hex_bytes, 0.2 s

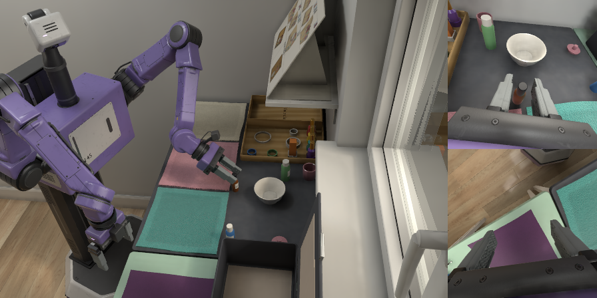R -355 940 689, 0 100 0, 49 0 87, 94. L -34 997 1012, 77 56 -30, -36 0 -93, 35. Base. Camera 1829, -5 66 75, 100 7 0

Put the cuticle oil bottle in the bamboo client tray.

8008008008008008000007FB7FF807800800800A1E800800800
